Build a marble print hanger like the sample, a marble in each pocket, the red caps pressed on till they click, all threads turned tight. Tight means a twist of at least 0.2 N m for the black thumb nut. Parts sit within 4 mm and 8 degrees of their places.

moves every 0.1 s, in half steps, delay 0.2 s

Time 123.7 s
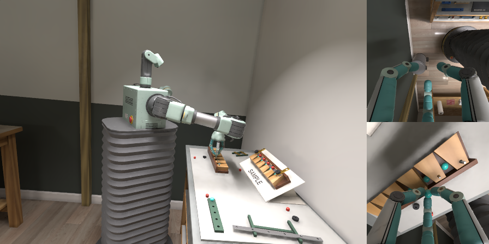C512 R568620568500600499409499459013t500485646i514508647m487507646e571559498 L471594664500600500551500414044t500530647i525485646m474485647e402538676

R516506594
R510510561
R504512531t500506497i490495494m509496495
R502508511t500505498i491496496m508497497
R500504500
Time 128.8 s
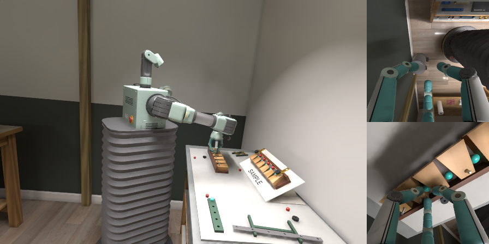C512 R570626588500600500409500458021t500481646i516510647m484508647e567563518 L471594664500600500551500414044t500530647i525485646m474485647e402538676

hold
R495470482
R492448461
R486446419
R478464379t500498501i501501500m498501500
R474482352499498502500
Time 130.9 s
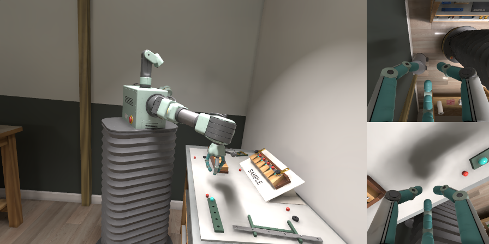C512 R553619488500600500411500454027t500478647i519511647m481510647e539547424 L471593663500600500551500414044t500530647i525485646m474485647e402538676

R472500358
R477504378
R481512407e425472480
R488518437e452486486
R494518465e480500494
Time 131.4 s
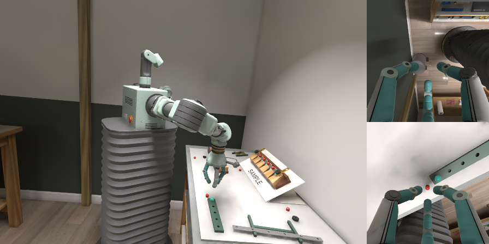C512 R547619459500600500412500452027t500478647i519511647m481510647e509534408 L471593663500600500551500414044t500530647i525485646m474485647e402538676

R496512483500500500500
hold
hold
hold
hold
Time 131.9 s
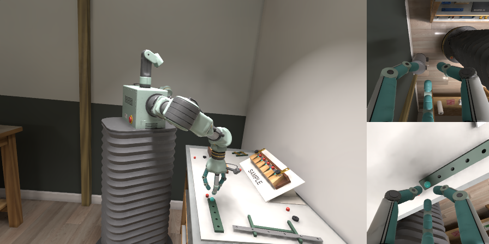C512 R546623452500600500412500452027t500478647i519511647m481510647e503533406 L471593663500600500551500414044t500530647i525485646m474485647e402538676

hold
R499498502
R498498503
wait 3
R497526501
R499552502500498500500
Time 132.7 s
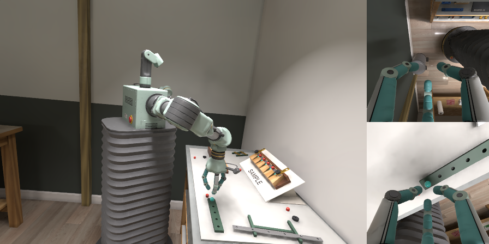C512 R546623453500600500412500452027t500478647i519511647m481510647e503533406 L471593663500600500551500414044t500530647i525485646m474485647e402538676

R500566500
R500556500t500504500i496498500m505498500
R500534500t500505500i495497500
Rt500505500i495497500m505497500
Rt500505500i495497499m505497499
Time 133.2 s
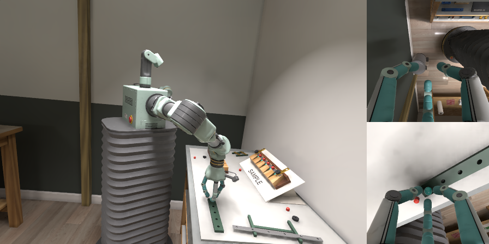C512 R546633453499600500412499452021t500481647i516509647m484509647e509536408 L471593663500600500551500414044t500530647i525485646m474485647e402538676

Rt500505500i499499499m505497499
Rt500505500m505497499
Rt500502498i494497497m504498498
Rt500505496i489494495m508496495
R498496499
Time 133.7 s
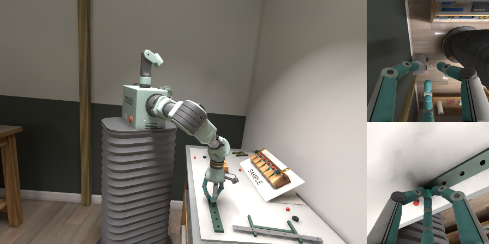C512 R547634453500600500412500452015t500485647i515509647m488507647e509536408 L471593663500600500551500414044t500530647i525485646m474485647e402538676

R498488499i491495496
R498478499
R498466499
R498462499
R498470499
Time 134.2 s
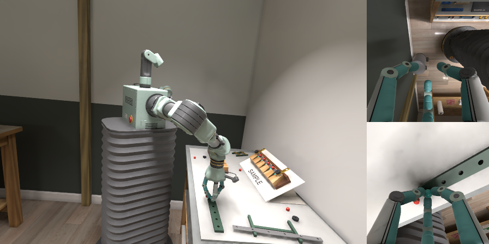C512 R547632453500600500412500452014t500485646i514508647m488507646e509535407 L471593663500600500551500414044t500530647i525485646m474485647e402538676

hold
R497492501
hold
hold
hold
